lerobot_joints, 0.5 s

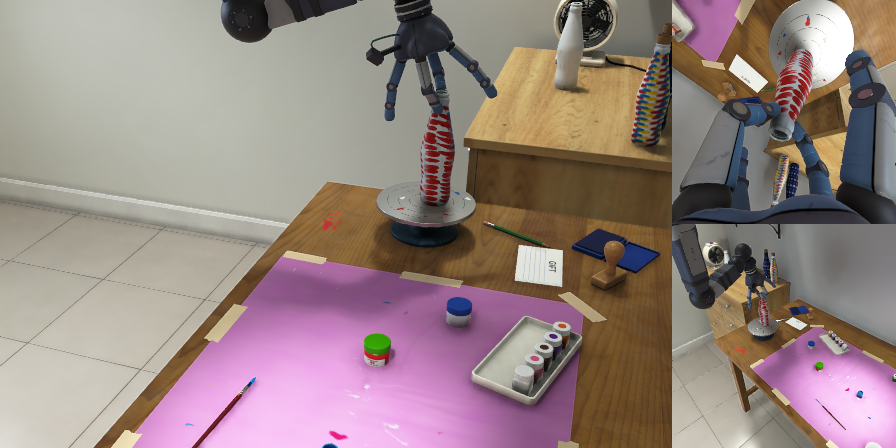R joints -138 -6 126 -13 -101 -70, -241 214 250, -20 24 -95, -77 -64 0, 20, tips 0 -17 146, 90 0 145, -1 19 146, -90 0 145. Torso joints 553. Base. Camera 609 1167 663, -50 -74 -45, -83 56 0
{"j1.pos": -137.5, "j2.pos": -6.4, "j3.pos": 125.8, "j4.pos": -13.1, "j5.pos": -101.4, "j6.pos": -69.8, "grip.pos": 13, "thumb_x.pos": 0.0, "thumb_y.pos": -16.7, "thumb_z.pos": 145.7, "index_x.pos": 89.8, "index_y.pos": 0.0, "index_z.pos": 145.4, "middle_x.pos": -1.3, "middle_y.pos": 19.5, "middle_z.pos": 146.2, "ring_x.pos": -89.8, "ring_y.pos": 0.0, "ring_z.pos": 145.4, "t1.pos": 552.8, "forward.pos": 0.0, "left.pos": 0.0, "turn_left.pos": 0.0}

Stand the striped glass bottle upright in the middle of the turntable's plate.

{"j1.pos": -137.3, "j2.pos": -5.8, "j3.pos": 124.8, "j4.pos": -13.7, "j5.pos": -101.5, "j6.pos": -69.0, "grip.pos": 4, "thumb_x.pos": 0.0, "thumb_y.pos": -14.3, "thumb_z.pos": 144.2, "index_x.pos": 90.4, "index_y.pos": 0.0, "index_z.pos": 144.6, "middle_x.pos": -0.7, "middle_y.pos": 14.9, "middle_z.pos": 144.7, "ring_x.pos": -90.3, "ring_y.pos": 0.0, "ring_z.pos": 144.7, "t1.pos": 552.6, "forward.pos": 0.0, "left.pos": -0.2, "turn_left.pos": 0.0}
